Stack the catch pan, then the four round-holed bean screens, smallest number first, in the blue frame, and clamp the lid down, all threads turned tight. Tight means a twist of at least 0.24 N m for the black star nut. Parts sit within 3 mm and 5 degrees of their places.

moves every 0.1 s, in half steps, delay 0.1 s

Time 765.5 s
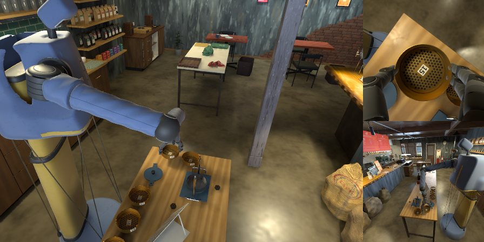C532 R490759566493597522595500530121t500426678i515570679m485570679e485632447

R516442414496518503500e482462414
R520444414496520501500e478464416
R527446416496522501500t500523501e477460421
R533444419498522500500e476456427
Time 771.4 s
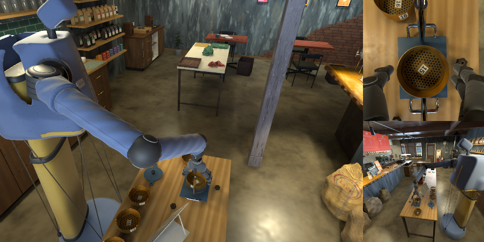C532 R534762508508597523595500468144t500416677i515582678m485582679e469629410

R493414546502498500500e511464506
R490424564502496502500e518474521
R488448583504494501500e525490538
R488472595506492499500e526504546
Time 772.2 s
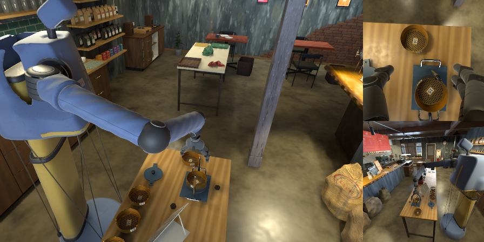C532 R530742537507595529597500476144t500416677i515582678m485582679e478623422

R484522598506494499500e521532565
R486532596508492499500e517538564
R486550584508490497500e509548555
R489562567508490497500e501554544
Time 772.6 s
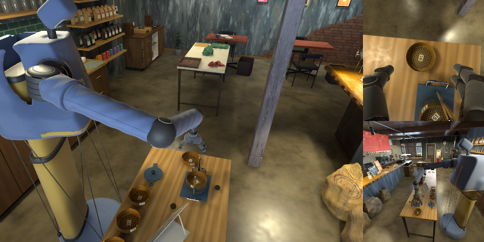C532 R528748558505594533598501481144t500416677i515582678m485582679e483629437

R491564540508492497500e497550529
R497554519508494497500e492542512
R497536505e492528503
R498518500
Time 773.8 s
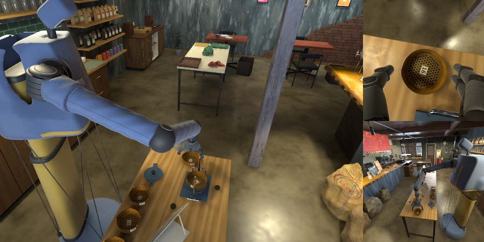C532 R527771568504592539599501489144t500416677i515582678m485582679e482644446

R496542503e496524515
R498524502e498514511
R500510500e497510505
R498502498e498506502
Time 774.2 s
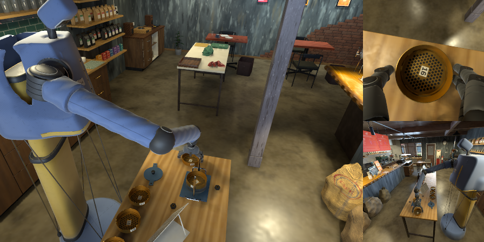C532 R527777568504592539599500489144t500416677i515582678m485582679e481647448

hold
hold
Rt500505500i500497500m500497500
Rt500513500i500489500m500489500
hold
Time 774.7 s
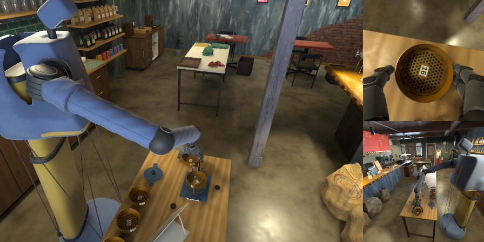C532 R527778568504592539599500489142t500417677i515582679m485582679e481648448

Rt500508499i500490499m500490499
Rt500498500i500501500m500501500
R498496502t500503502i500495501m500496501
Rt500514503i500489502m500489502
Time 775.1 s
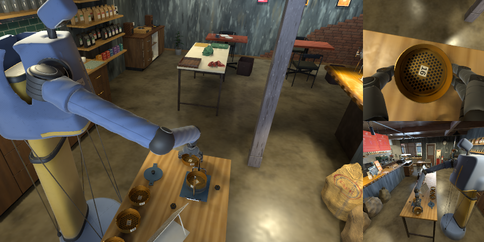C532 R527778568504592539599500489127t500424677i515574678m485574678e481648448

Rt500522503i500482502m500482502
R498494502
R498478502500502498500t500524501i500479501m500480501
R498456502t500524501
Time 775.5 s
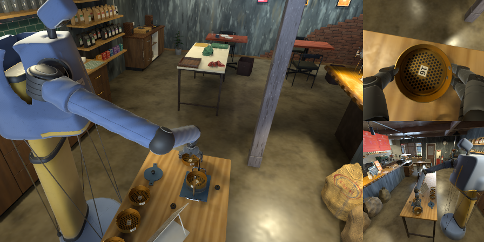C532 R527777568504592539599500489122t500426678i515571679m485571679e481648448

R498430500498504500500m500480501e508464487
R498408502498504500500t500525501e512452486
R500396500498506500500e514442486
R501392494496506501500
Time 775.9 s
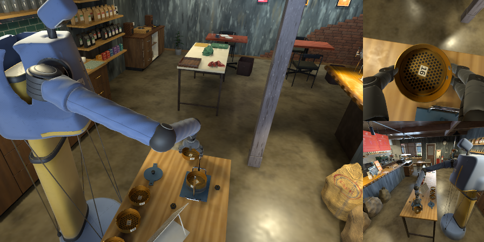C532 R527762568506592538599499486122t500426677i515570679m485570679e482641444

R501388484496506503500t500524501i500482501m500482501
R503392471496506503500e502440465
R506400452496506503500e496438454
R506408438496506503500t500522502m500483501e488444443
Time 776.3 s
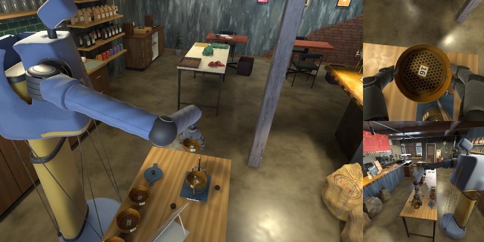C532 R527739563507593536598500481122t500426677i515570679m485570679e483628437

R508420424496506501500i500483501e481450434
R508432415496506501500e476452431
R509442407498506502500e472458430
R508452403496506503500m500484501
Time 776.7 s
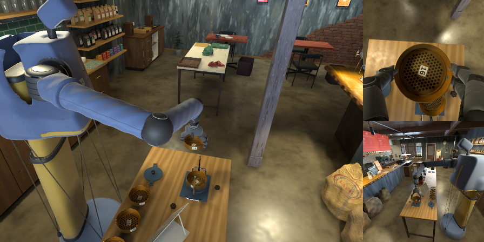C532 R529722543509594534597500476122t500426677i515570679m485570679e478614420

R509456399496506503500
R510464399496506503500e462476433
R511482397496508501500e461480436
R510506401496508501500e462496443
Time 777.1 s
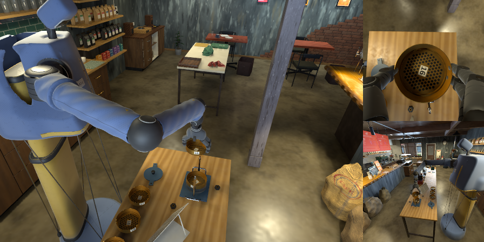C532 R531716524509594532596500471122t500426677i515570679m485570679e471609408

R505546420e469522459
R503576445e480536477
R499598470e491552495
R500602488e497558507
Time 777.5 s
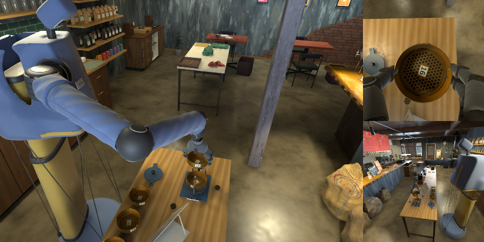C532 R533731508509595530595500469122t500426677i515570679m485570679e465615399

R498598498e503556516
R496588501500502498500e503550516
R494568503e502540514
R494550501
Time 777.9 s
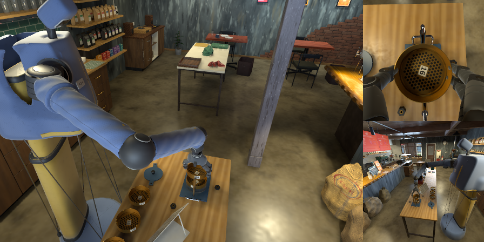C532 R533751507509595530595501468122t500426677i515570679m485570679e465625402

R496528501
R498512502
hold
hold
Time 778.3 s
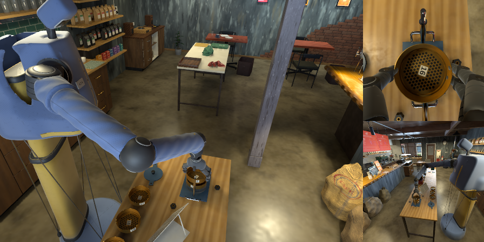C532 R533755507510595530595500468122t500426677i515570679m485570679e465628403

hold
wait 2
R500504500
R502510498500500502500
R500510502
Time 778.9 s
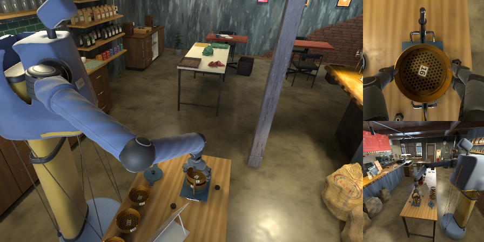C532 R533757507510595530595501468122t500426677i515570679m485570679e465628403

R501504506
R499502506
R499500504502500500500
R498504502506500497500
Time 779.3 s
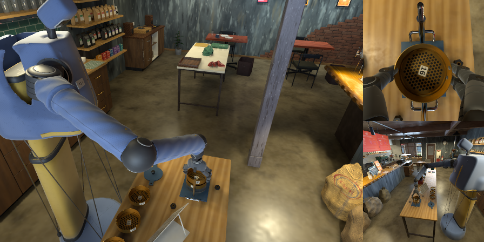C532 R534758508509595531595501468122t500426677i515570679m485570679e465629404

R496508499510500496500
R495508497510500496500
R495504497510500496500
hold
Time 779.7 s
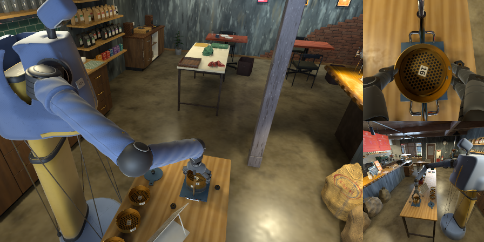C532 R534760507511593536595501468122t500426677i515570679m485570679e463632401

hold
R498498502
hold
Rt500516502i500488501m500488501
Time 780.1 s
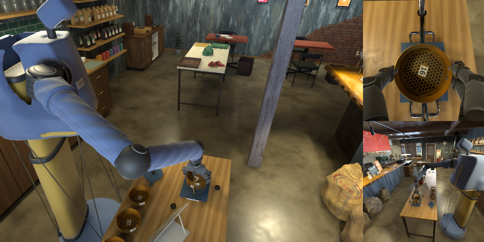C532 R533761507512592538595501468122t500426677i515570678m485570679e461633400

Rt500505501i500496501m500496501
Rt500499500i500501500m500501500
Rt500498500i500502500m500502500
Rt500497500i500503500m500503500
Rt500497500i500504500m500504500
Rt500492500i500509500m500509500
Rt500494500
Rt500497500
